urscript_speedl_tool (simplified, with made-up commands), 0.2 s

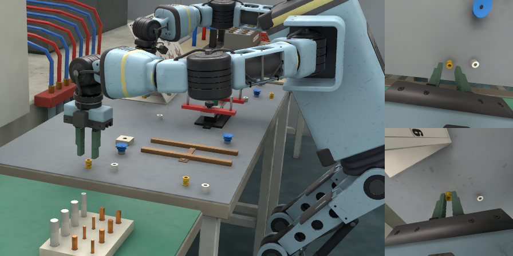R -127 517 1836, -1 100 0, 91 1 -42, 14. L -227 539 1343, -1 100 0, 93 0 -37, 30. Base. Camera 581, 2 32 95, 100 -6 0

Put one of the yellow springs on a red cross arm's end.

right: speedl(in_tool([0.131, 0.154, -0.087, 0.00, 0.00, 0.00]), a=5)
right: rq_move(236)
left: speedl(in_tool([0.000, 0.000, 0.000, 0.00, 0.00, 0.00]), a=5)
left: rq_move(186)
set_base([0.000, 0.000, 0.00])
